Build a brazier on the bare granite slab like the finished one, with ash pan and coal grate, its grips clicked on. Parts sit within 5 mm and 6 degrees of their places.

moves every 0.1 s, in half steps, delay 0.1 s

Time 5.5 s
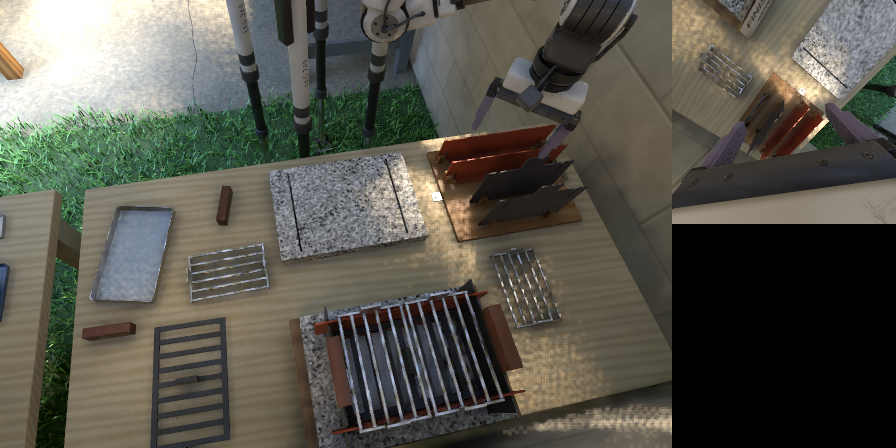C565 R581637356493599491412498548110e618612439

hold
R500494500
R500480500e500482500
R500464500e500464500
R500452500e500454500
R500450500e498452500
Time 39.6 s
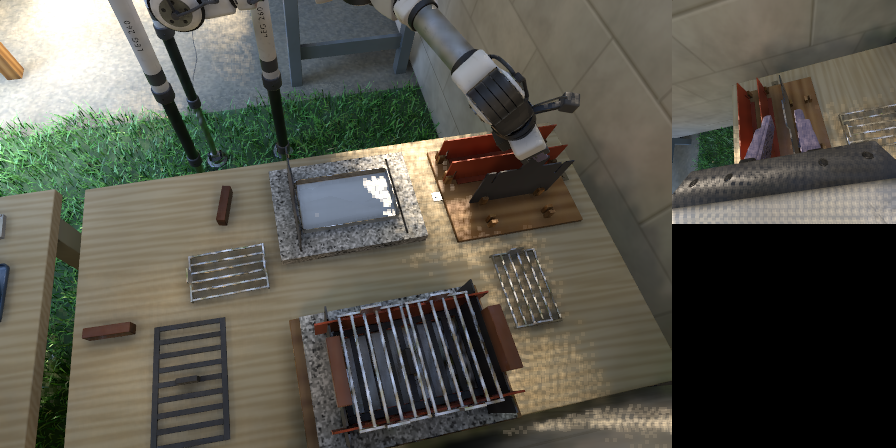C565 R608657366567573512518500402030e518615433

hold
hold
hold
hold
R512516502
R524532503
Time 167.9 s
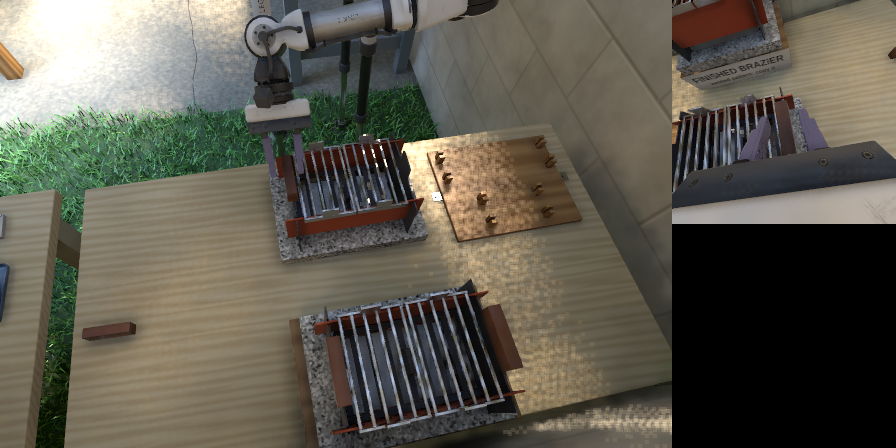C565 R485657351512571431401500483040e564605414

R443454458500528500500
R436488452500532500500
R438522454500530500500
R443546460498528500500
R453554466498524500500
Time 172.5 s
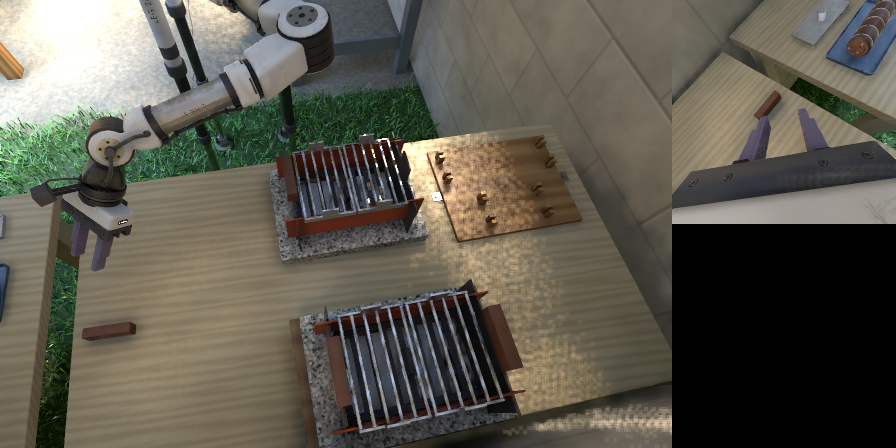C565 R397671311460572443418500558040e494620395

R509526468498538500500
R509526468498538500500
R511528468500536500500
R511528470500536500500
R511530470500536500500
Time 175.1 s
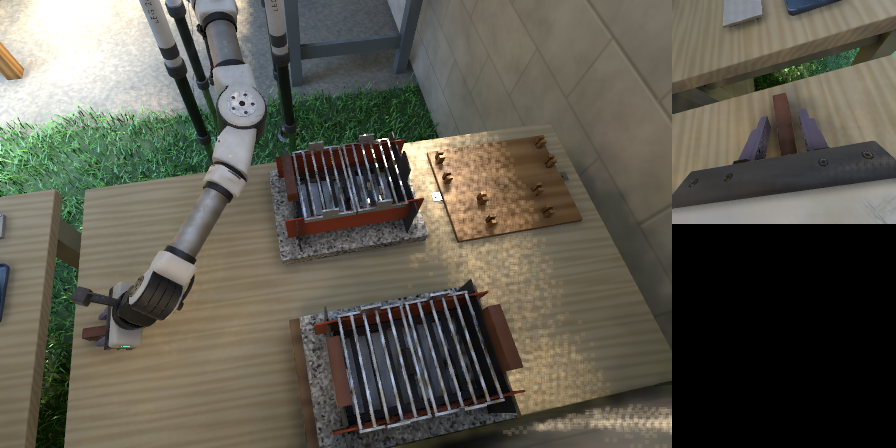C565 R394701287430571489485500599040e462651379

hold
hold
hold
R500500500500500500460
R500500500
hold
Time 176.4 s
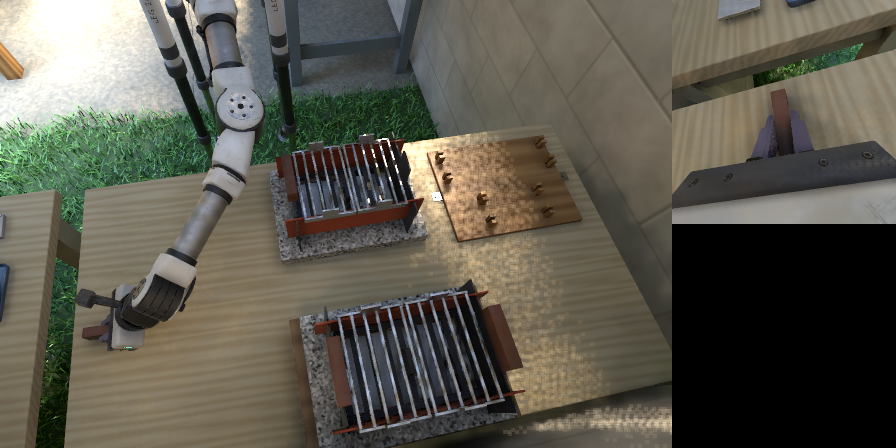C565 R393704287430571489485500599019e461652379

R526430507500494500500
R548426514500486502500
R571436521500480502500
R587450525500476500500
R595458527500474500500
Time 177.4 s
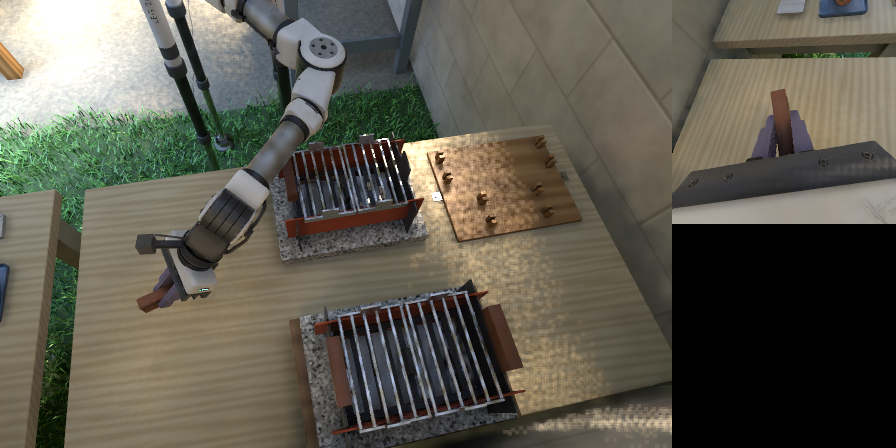C565 R432676298439571464450501587019e500639400

R597462531500474500500
R597464531500472500500e549466572
R597466535500472500500e545466576
R597466537502472500500e539470573
R597468541502474502500
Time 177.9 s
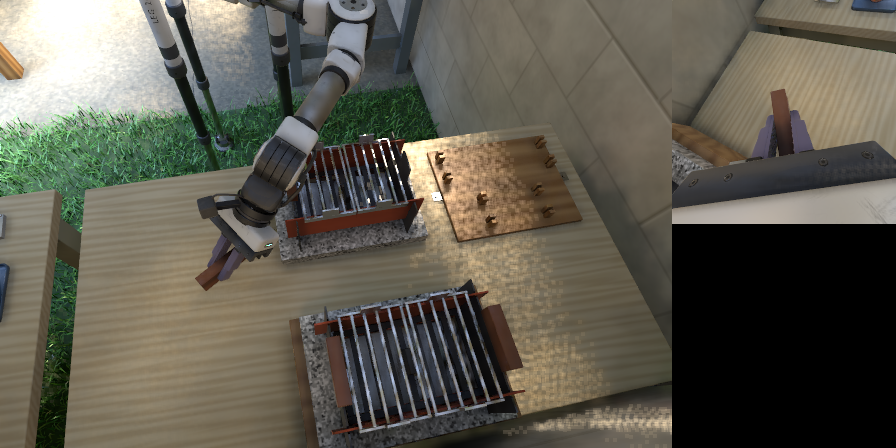C565 R458666307451571450429501571019e515631420

R597470543500474500500
R596474545500472500500
R594474549500470500500
R592476553500470500500
R592480555500472500500
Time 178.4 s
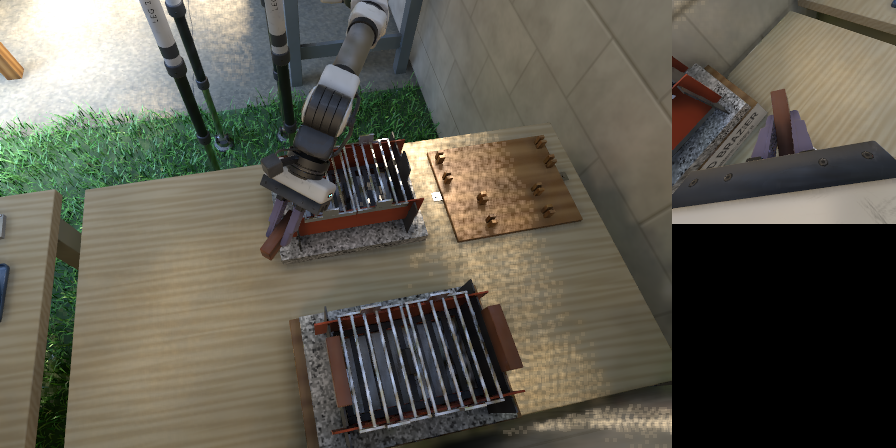C565 R484658320465571438413500549019e523625441

R592482557500472500500
R592484559500472500500
R590484561500472500500
R590486563502472500500e495478580
R590488565502470500500e491478576
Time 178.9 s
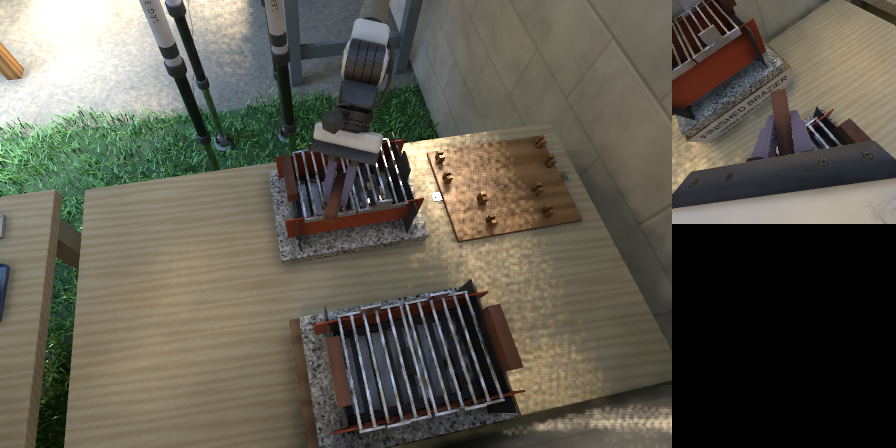C565 R509654336483571431403500524019e525620464

R588490567500470500500e487478576
R588490567500472500500
R588490567500472500500
R588490567500472500500
R584496565500472500500
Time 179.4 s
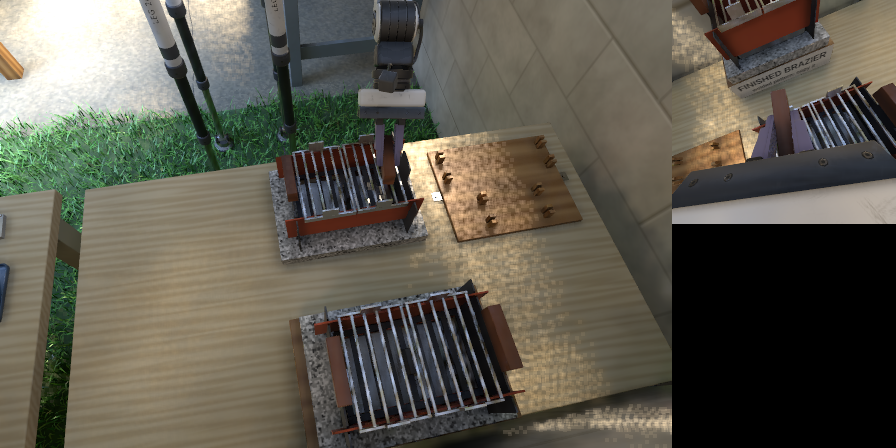C565 R533651354502571429400500497019e521615483

R566518552500478500500
R547538538502484500500
R527546521
R510540508500496500500
R502524502
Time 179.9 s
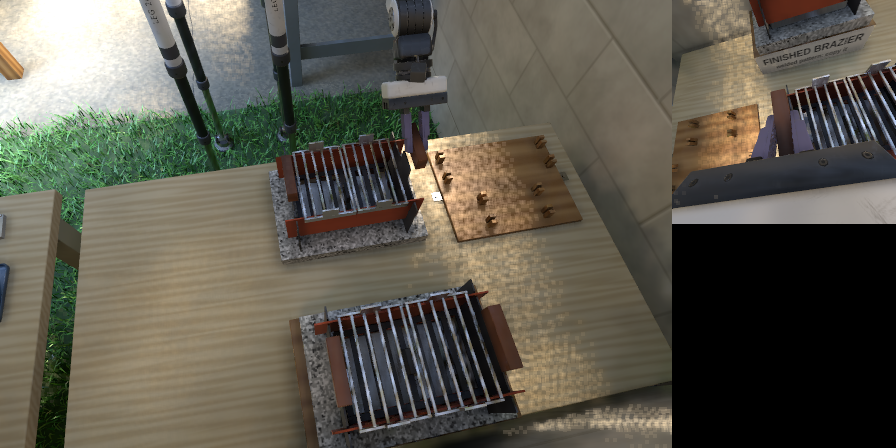C565 R547658365512571431402500482019e519616493

R500508500
hold
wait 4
R498500500
hold
hold
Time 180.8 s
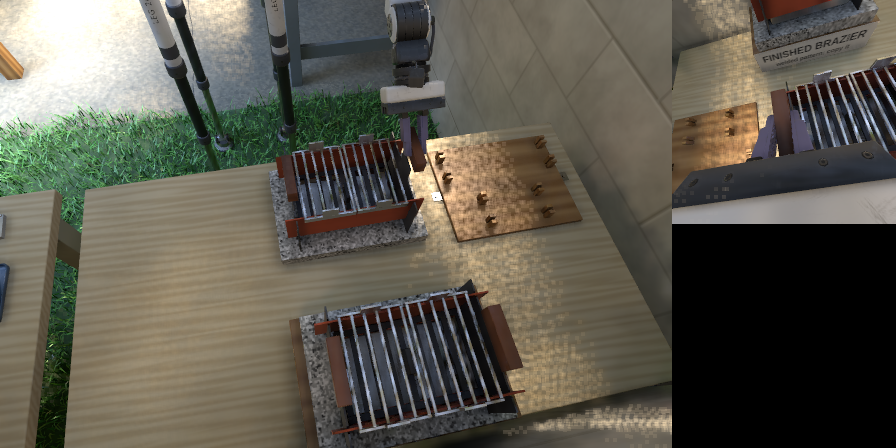C565 R546660365513571431402500481019e519617493

hold
R502500498
R506502496
R506504496
R504506496
R504508498502498500500
R502510498
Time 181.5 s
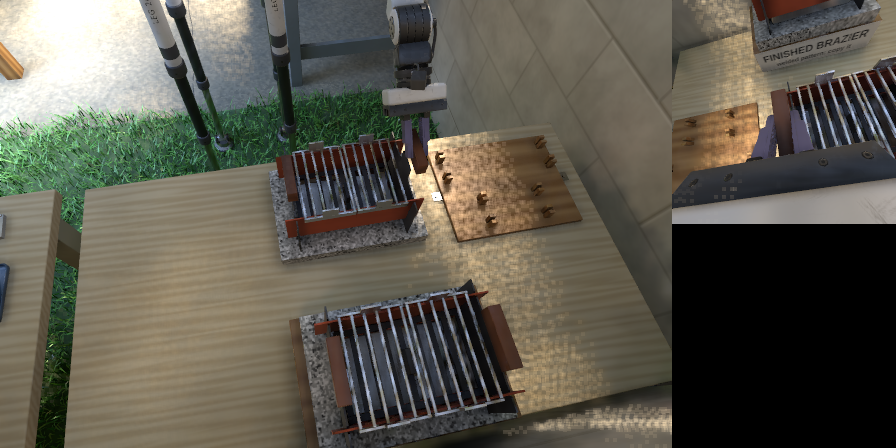C565 R547661364513571431402500481019e519618492

R500510500500500500500
R500512502
R502512502
R500510500
R500516500
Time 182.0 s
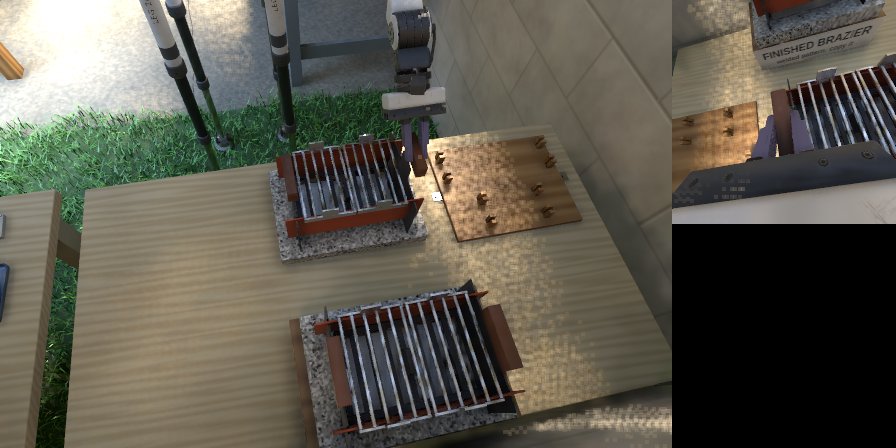C565 R548663364513571431402499481019e519619492

R500520500
R500524500
R500530500
R500534500
R500538500
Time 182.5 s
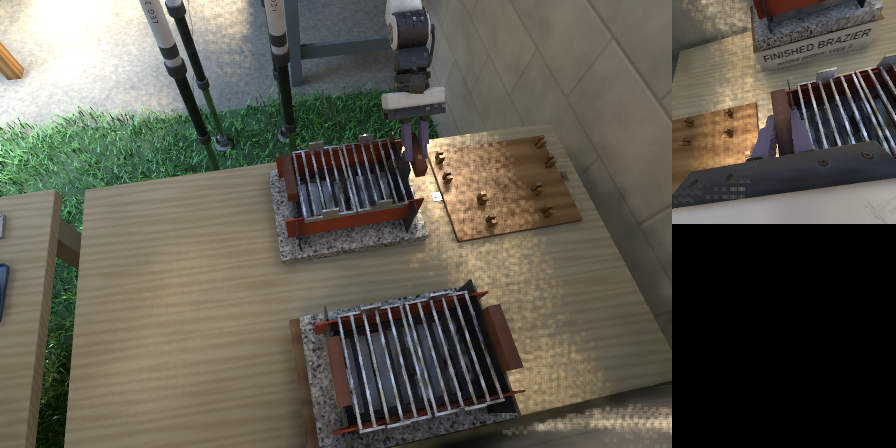C565 R548663364513569429402499481019e519620493

R500544500
R502504496502500500500
hold
hold
hold
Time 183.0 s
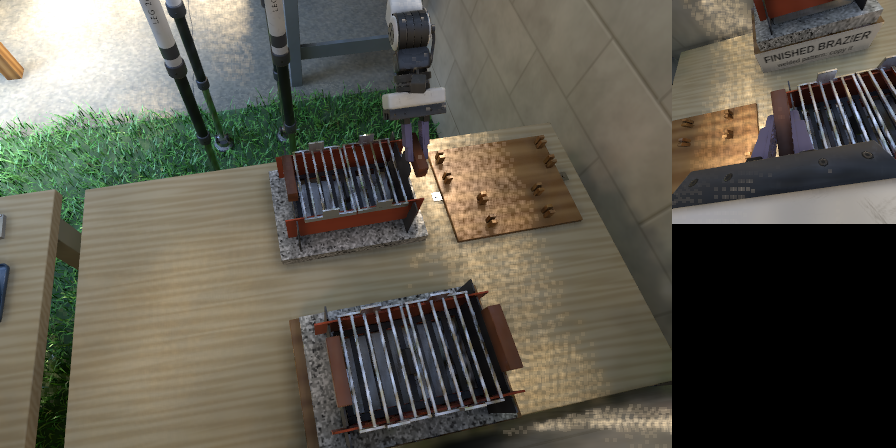C565 R548664364513569429402499481019e519620493

R500502500
hold
R500496500
R500480500
R500472500
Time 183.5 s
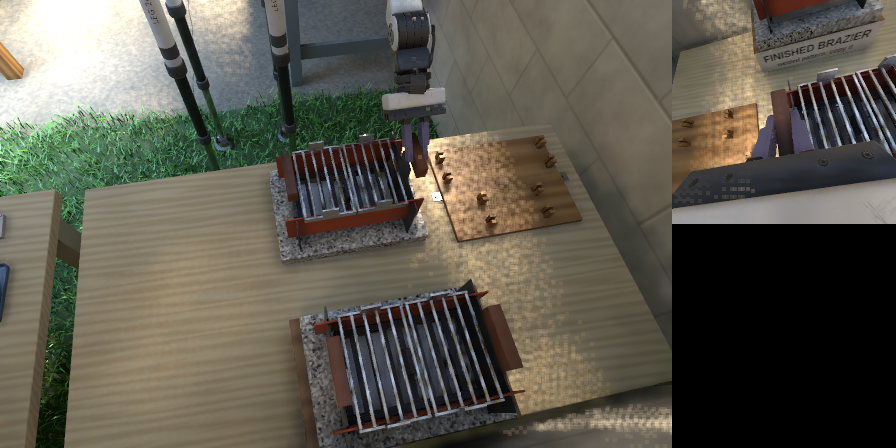C565 R548663364513569429402499481019e519620493

hold
hold
hold
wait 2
R500504500502500500500
R498508500504500500500
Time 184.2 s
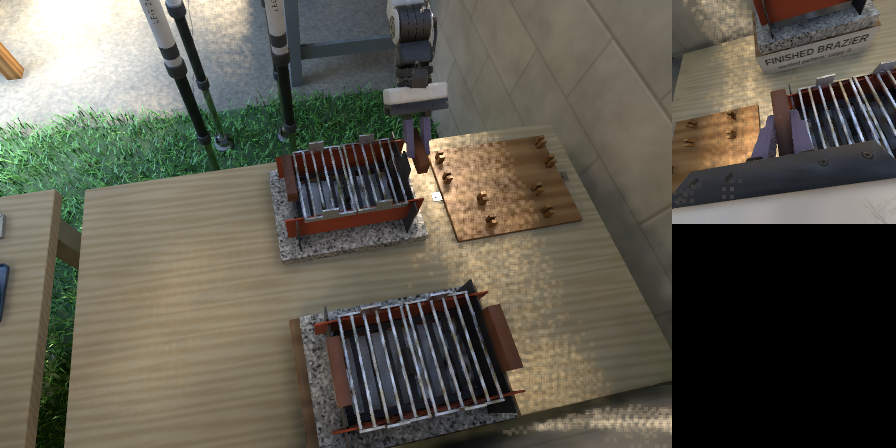C565 R548660364513569429402499481019e519618493

R498510500504500500500
R498510500
R500510500
R500510500
R500512500
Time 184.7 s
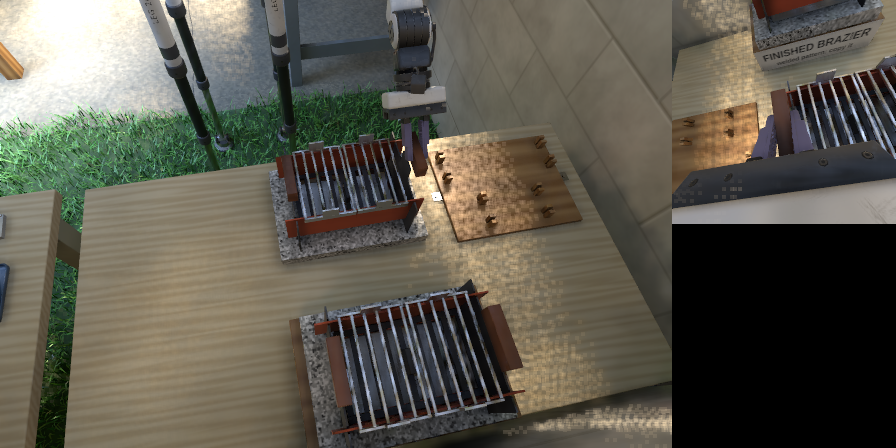C565 R548663364513571431402499481019e519618492

R500512500
R500512500
R500518500
R500522500
R500526500
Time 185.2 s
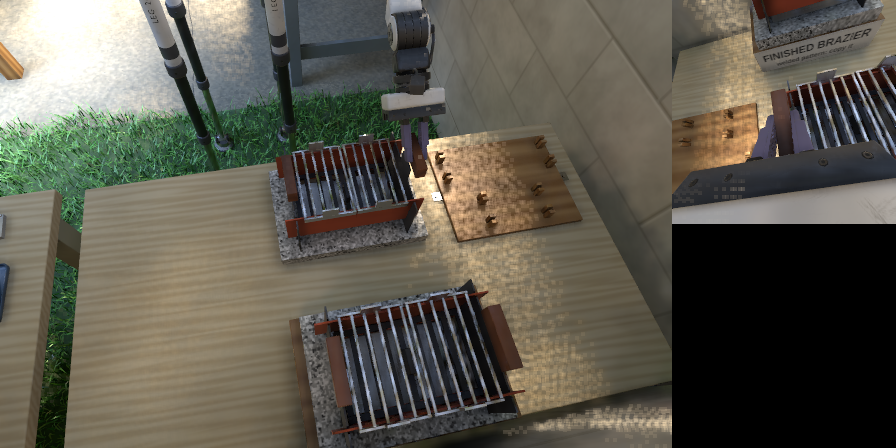C565 R547663363513570429402499481019e519619492

R500530500
R500536500
R502540500
R502504498500500500500
R502504496502500500500
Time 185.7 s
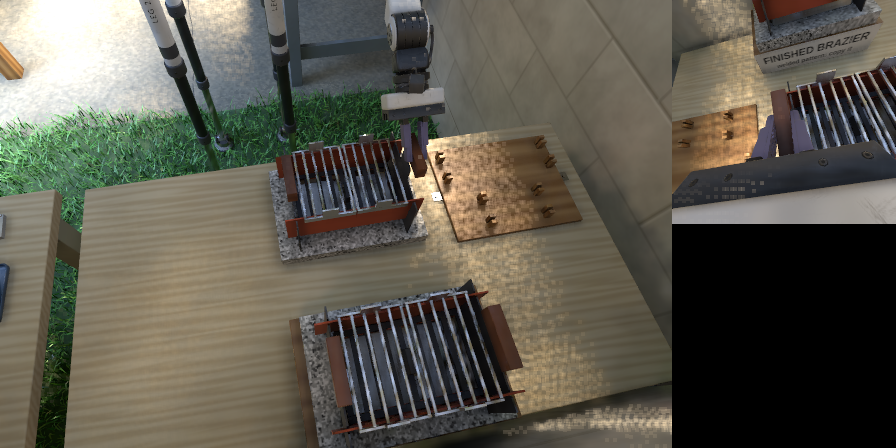C565 R547663364513568428402499481019e519621493

hold
hold
hold
R500504500
hold
R500494500
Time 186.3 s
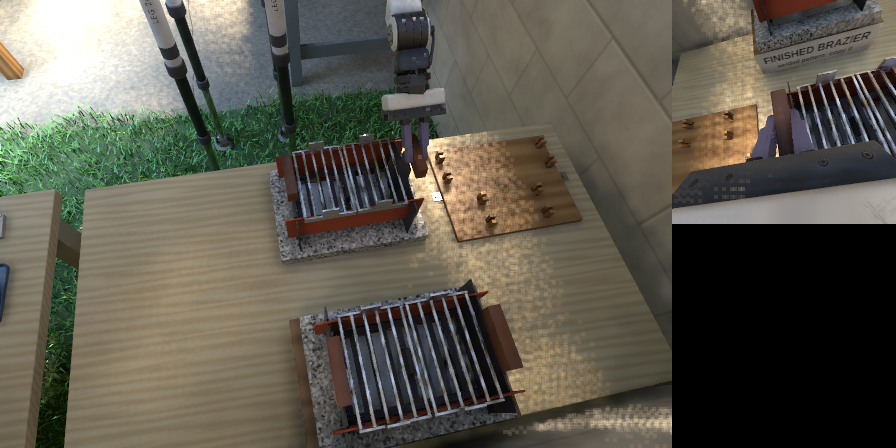C565 R548663363513568428402499481019e519620493

R500482500
R500480500
hold
hold
hold
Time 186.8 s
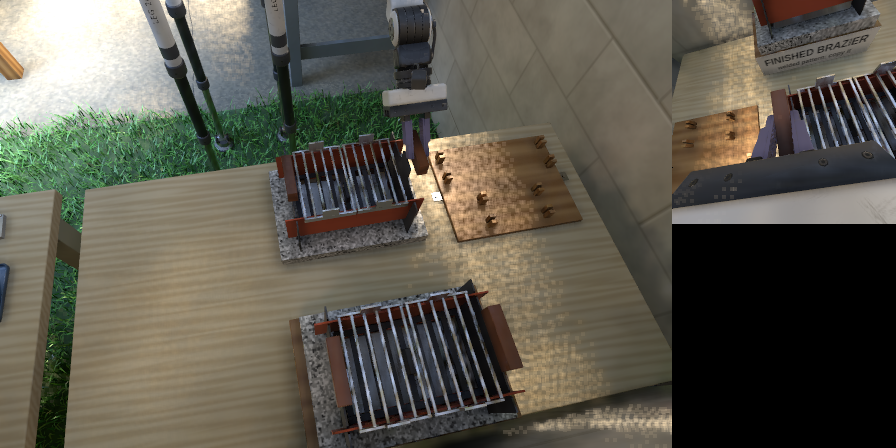C565 R548661363513569429402499481019e519619493

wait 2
R500500502502500500500
R500500504506500500500
R500504504506500500500
R500508502
R500510500
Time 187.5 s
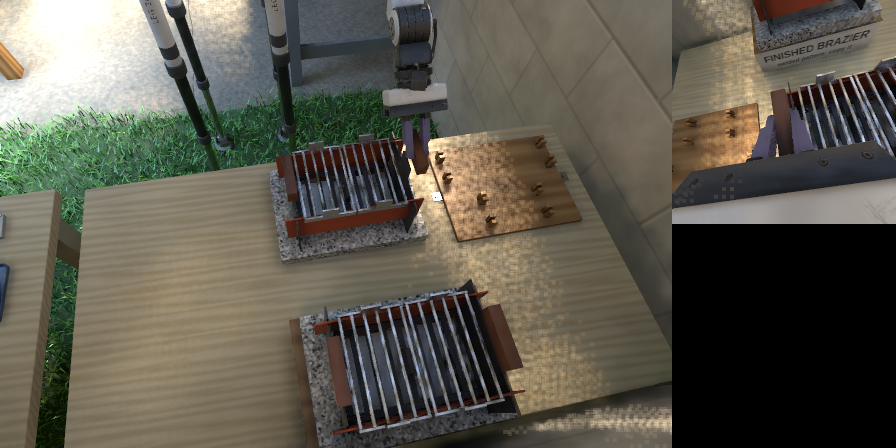C565 R548661364513571431402500481019e519618492

R500510500
R500510500
R500512500
R500512500
R500512502
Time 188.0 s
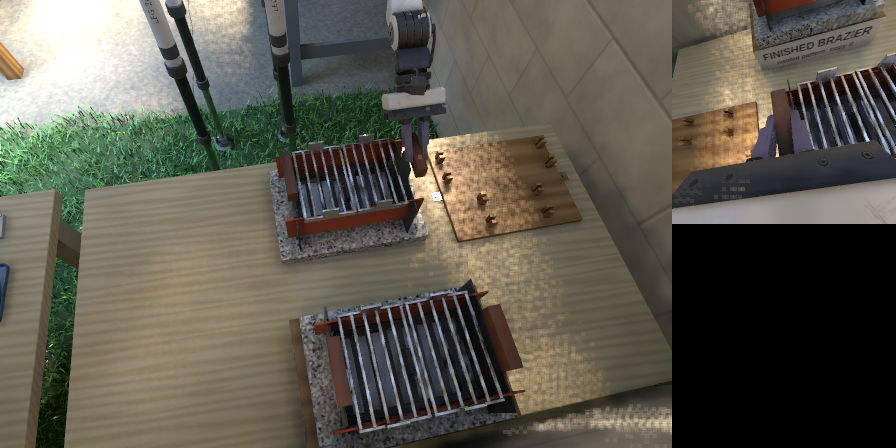C565 R548663364513571431402500481019e519619492

R500516502
R500522502
R500526500
R500530500
R500534500
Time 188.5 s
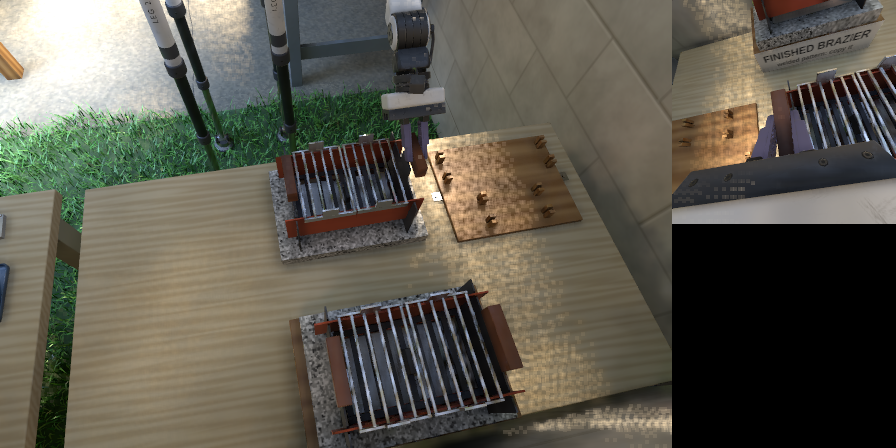C565 R548663364513569429402499481019e519620493

R500540500
R500544500
R502504498502500500500
hold
hold
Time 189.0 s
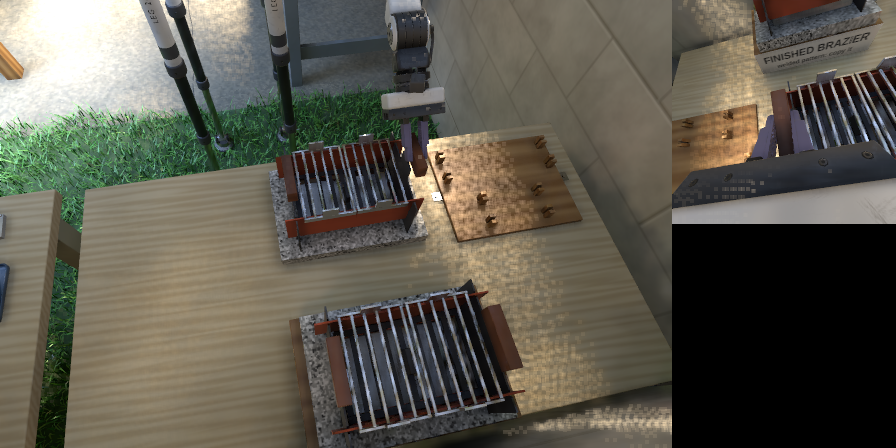C565 R548663364513568428402499481019e519621493

hold
hold
hold
R500488500
R500476500
R500478498
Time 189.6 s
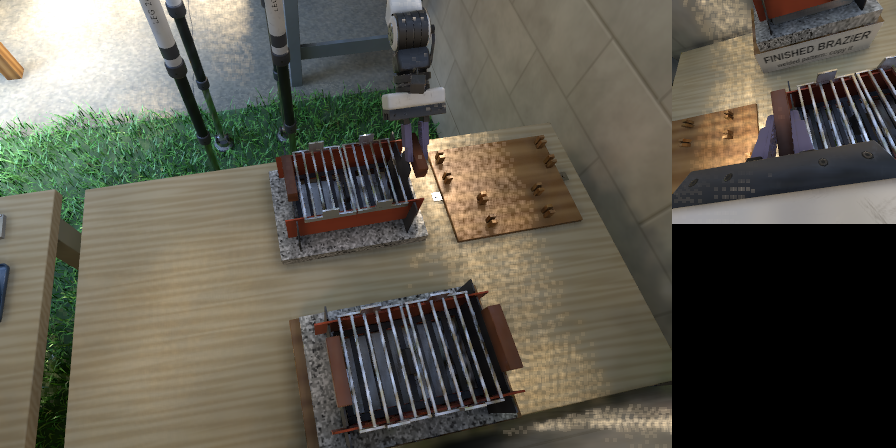C565 R548663364513569429402499481019e519620493

hold
hold
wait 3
R502500502
hold
hold
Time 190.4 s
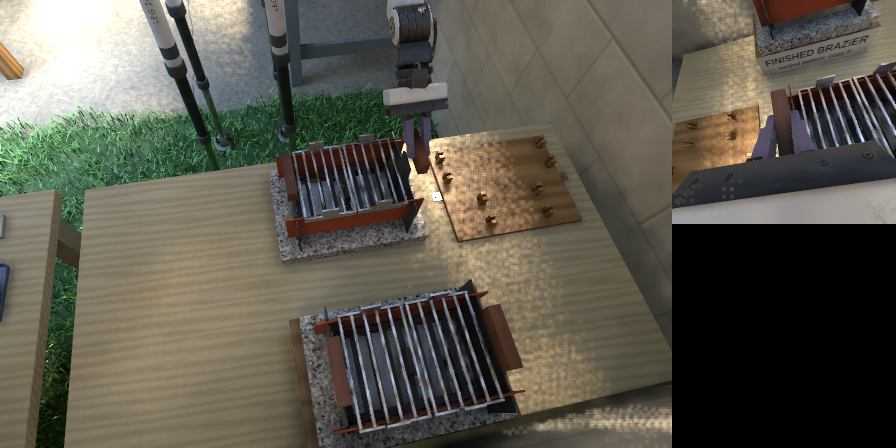C565 R548660363513569429402499481019e519619493

hold
R498502500
R492502500
R490502500502500500500
R490502498504500500500
R488502498
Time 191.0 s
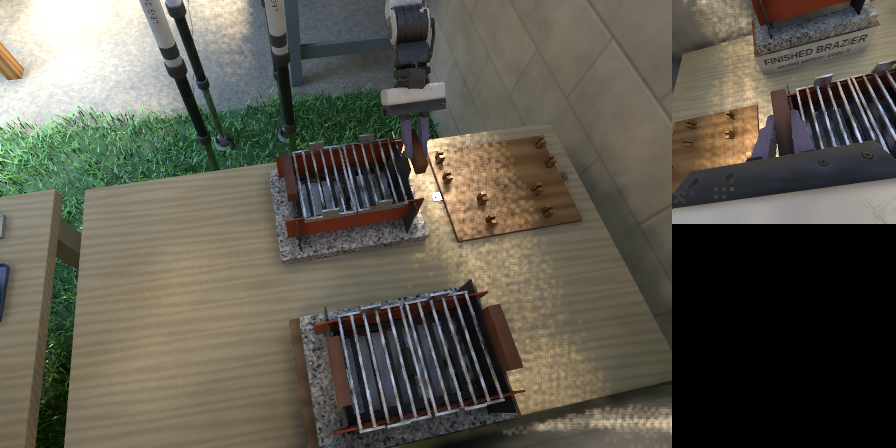C565 R547660363513570429402499481019e519618493

R488502500502500500500
R490502500502500500500
R492504500502500500500
R494508500
R498510500
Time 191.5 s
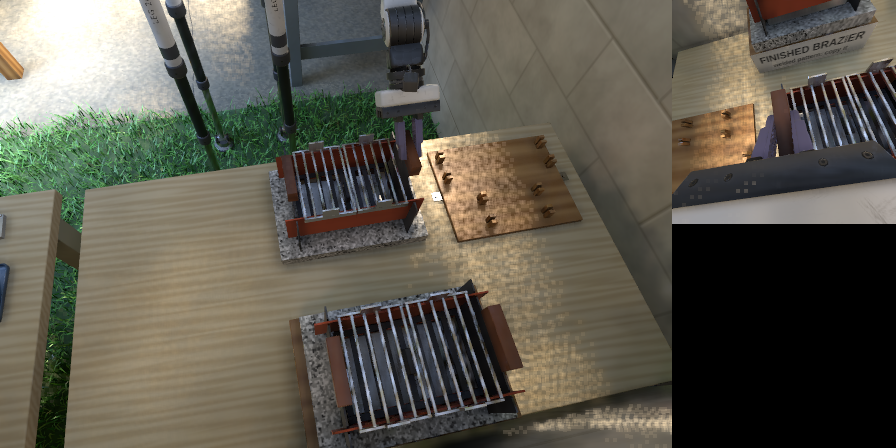C565 R544661363513571431402500481019e519616492

R500510500
R500512500
R500512500
R500512500
R500512500502500500500
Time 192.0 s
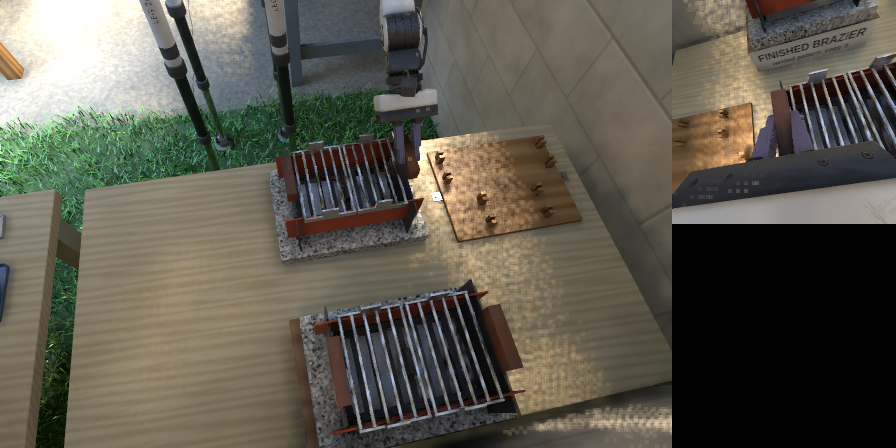C565 R544664363513571431402500481019e519618492

R500510500
R500510500
R500512502
R500512502
R500512502
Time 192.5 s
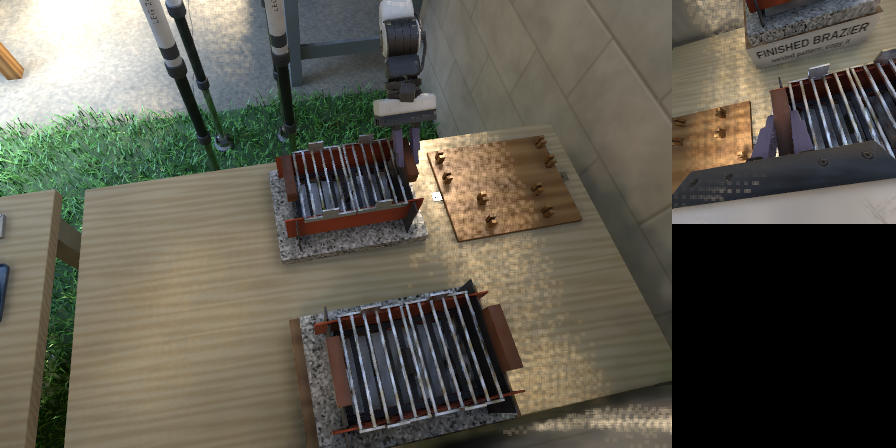C565 R544667363513571431402500481019e519619492

R500518502
R500522502
R500524502
hold
hold
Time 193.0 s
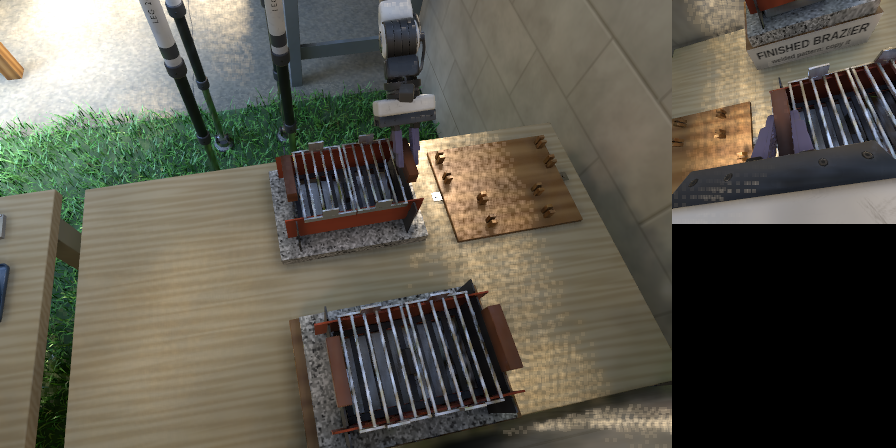C565 R544667363514570430402500481019e519619492

R500516502
R500510502
R500502502
R500498502
R500496502
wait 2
R500500500500500500500
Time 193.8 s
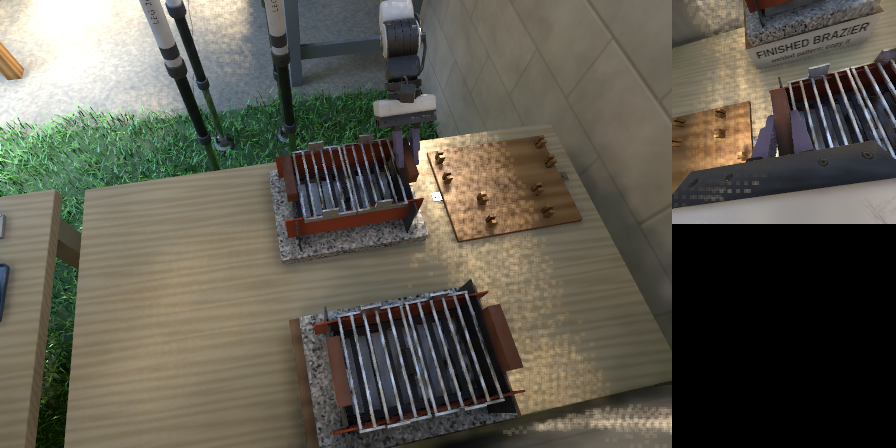C565 R544667363513571431402500481019e519619492

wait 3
R500500500500500500540
R500500500500500500540
R500500500500500500540
R500500500500500500540
R500500500500500500540
R500500500500500500540
R500500500500500500540
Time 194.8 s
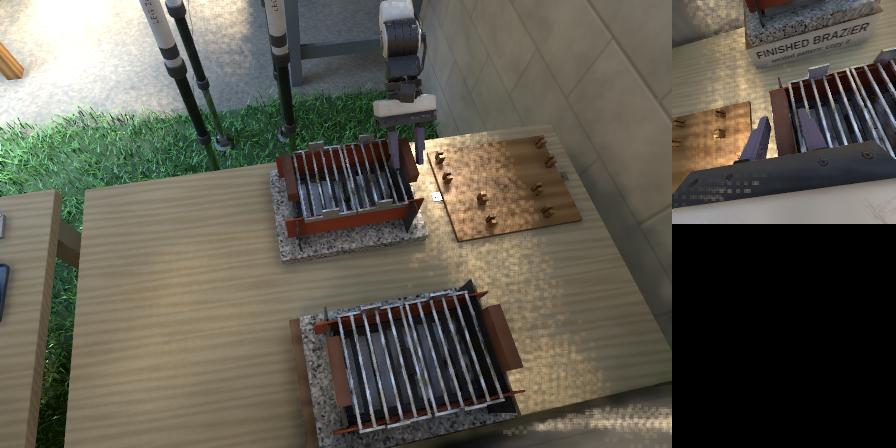C565 R544667363513571431402500481046e519619492

R500500500500500500540
R500500500500500500540
R500500500500500500540
R500500500500500500528
hold
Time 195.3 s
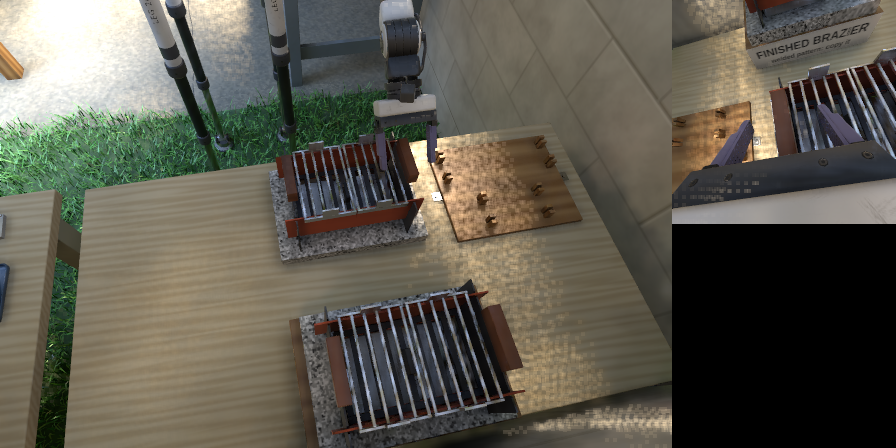C565 R544667363513571431402500481096e519619492

hold
hold
Re500508502
R500500500502500500500e504538500
Re504558502
R500502500e504566500
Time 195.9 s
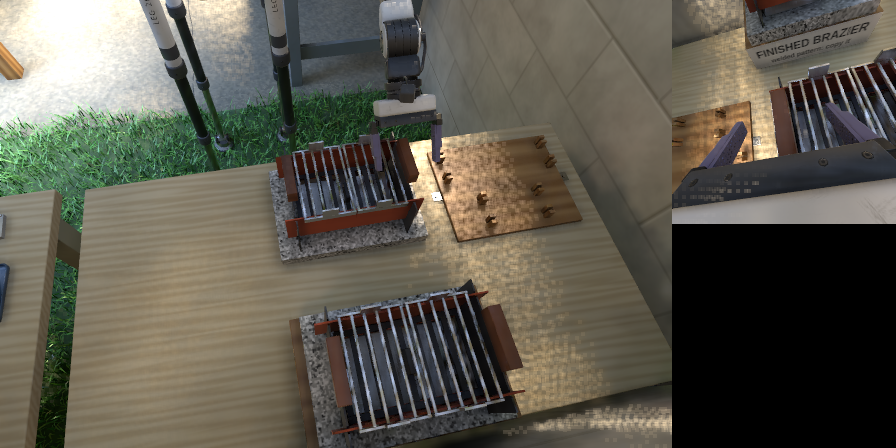C565 R544667363513571431402500481110e520623492

Re500570500
Re498572494
Re496574490
R500494500e498554486
R500470500e502510490
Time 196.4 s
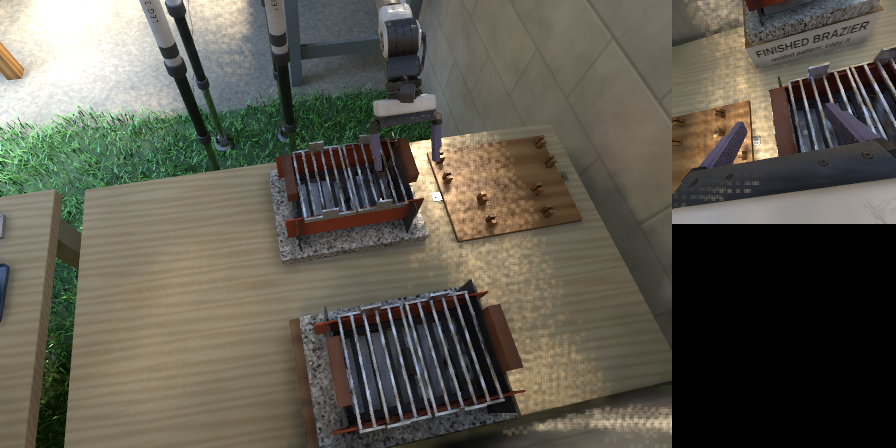C565 R544667363513571431402500481110e520642490

R500448504e504480496
R498432510
R495428524
R492432546
R488438566
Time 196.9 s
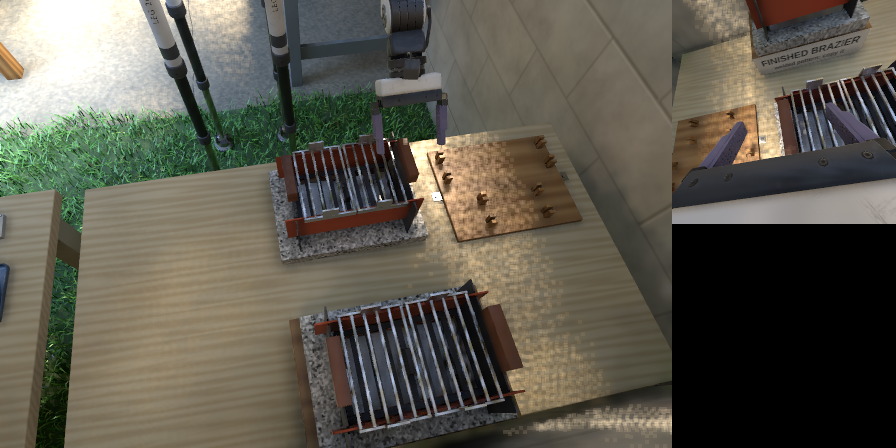C565 R543653366513571431402500481110e520638491

R485444578
R485450580
R485456576
R488462564
R490472548500500502500e481502533
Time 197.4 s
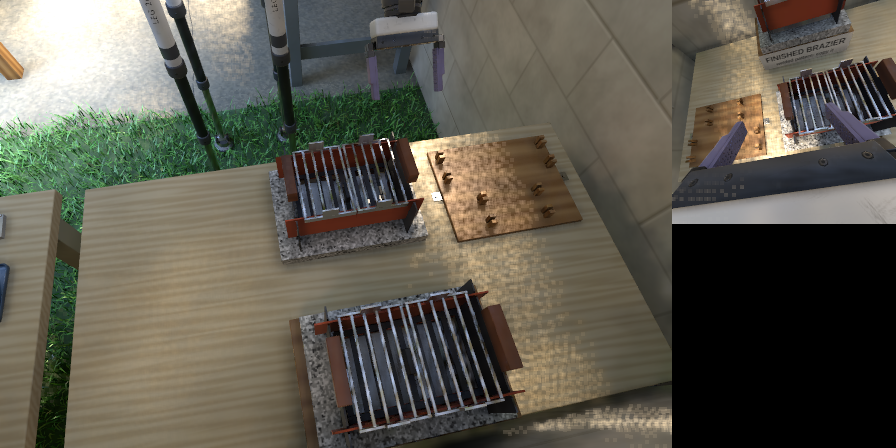C565 R540638385514571431402500481110e514634506

R493482530e492516514
R498492514
R500500504500500500500
hold
hold
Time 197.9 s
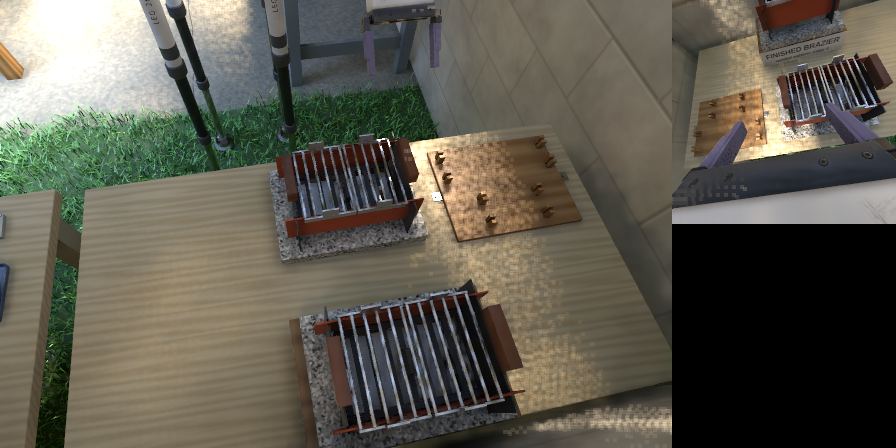C565 R538634393513571431402500481110e511635510

hold
hold
hold
hold
hold
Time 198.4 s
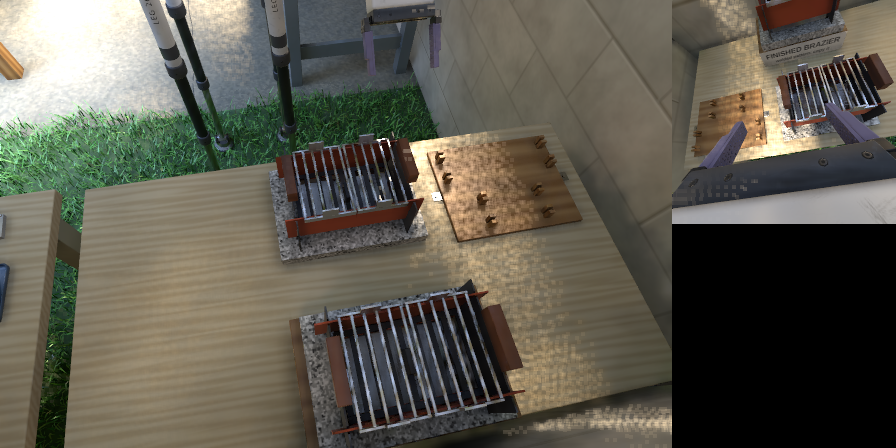C565 R538634393513571431402500481110e511635510

hold
hold
hold
hold
hold
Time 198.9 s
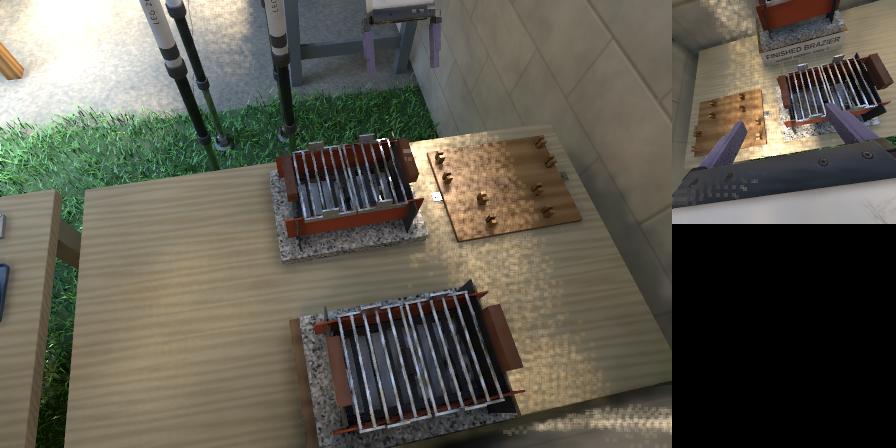C565 R538634393513571431402500481110e511635510

done
